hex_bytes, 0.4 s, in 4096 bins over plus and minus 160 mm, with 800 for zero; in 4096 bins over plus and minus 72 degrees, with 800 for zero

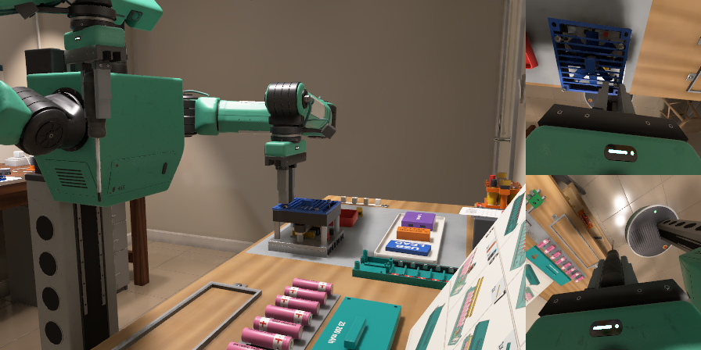R -259 5 709, -1 100 0, -71 -1 70, 29. L 49 194 951, 0 100 0, -47 0 -88, 18. Base. Camera 309, 0 15 99, 100 1 0

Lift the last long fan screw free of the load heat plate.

8037FD802800800800FFF75C5B2774804808BE5D61800800800
